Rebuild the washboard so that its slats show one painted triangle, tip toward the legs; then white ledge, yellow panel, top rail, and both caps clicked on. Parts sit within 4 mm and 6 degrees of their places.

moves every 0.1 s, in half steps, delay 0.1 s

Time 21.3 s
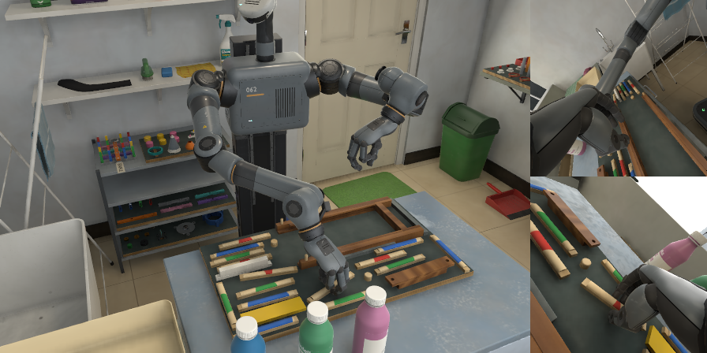C531 R544707465501600501563500423022t517528623i525565624m506566624r487540567e463655545 L569652524499600499593502536022t517473624i525434625m506434624r487460567e621641605

hold
hold
R500504500t500502500i500498500m500497500
R500500500t500505500i500496500m500495500 L502500500
Rm500495500
R500500500t500505500i500495500m500495500
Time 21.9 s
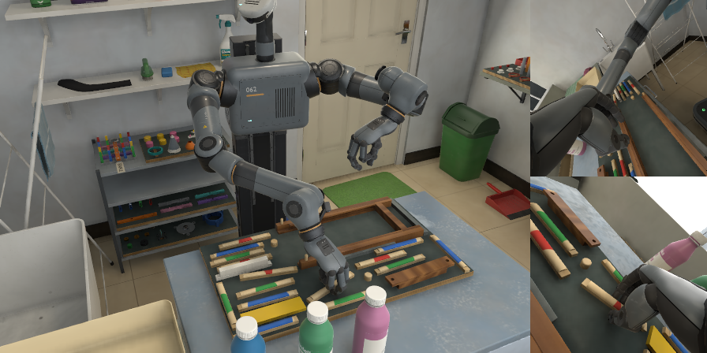C531 R544707465501600501563500423019t517529624i525565625m506564625r487540567e463655545 L569652524499600499593502536022t517473624i525434625m506434624r487460567e621641605

Rt500501500i500499500m500499500
R498500500t501505498i500499499m500498498r500500498 L498500498
Rt501507498i500498499m500497498r500500497
R500494500r500500497 L500500500
R500470500i500497499r500500497
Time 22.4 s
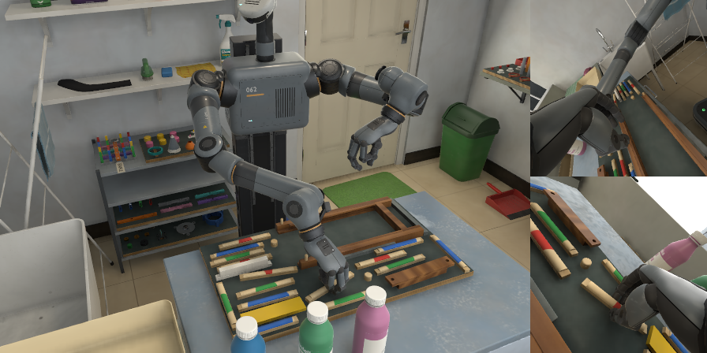C531 R544707466501600501563501423013t517532623i525562624m506561624r487540565e463655545 L569652524499600499593502536022t517473624i525434625m506434624r487460567e621641605

R500442500m500496499r500500497
R498418502500498500500r500500497
R495408510500492500500t500506498r500500497
R482426535502470500500
R466456561504448502500m500497499r500501497e429490493
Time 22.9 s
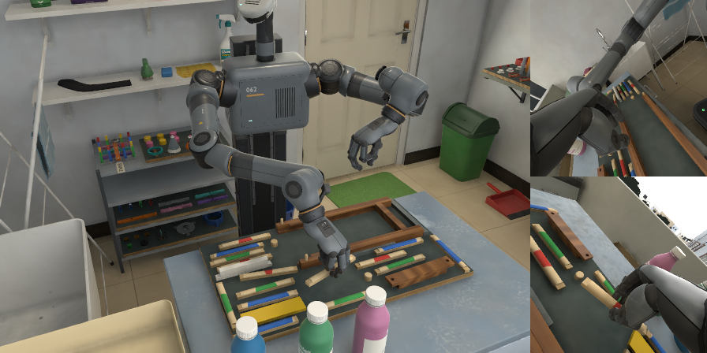C531 R544690466501600501565500424012t517532623i525562624m506561624r487540560e459650543 L569652524498600499593502536022t517473624i525434625m506434624r487460567e621641605

R455482575506434502500
R454496579508428499500
R456502581508428499500r500501499
R456502583508426499500
R456504583510426499500
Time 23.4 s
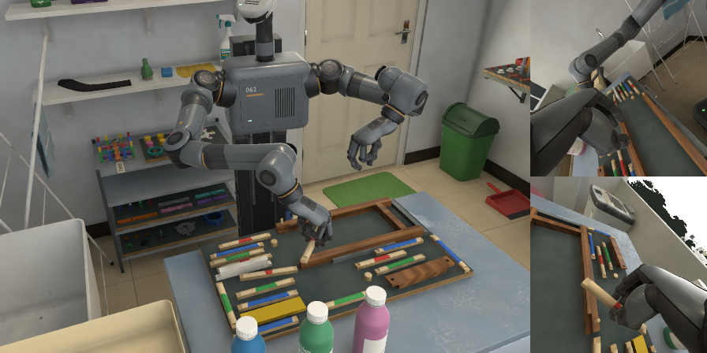C531 R533684486499600503597502474012t517533623i525562624m506561625r487541557e441651544 L568652524498600499593502536022t517473624i525434625m506434624r487460567e621641605

R458506581510428499500
R463528569508438499500
R472552554508452499500
R482562531506474500500
R493556511
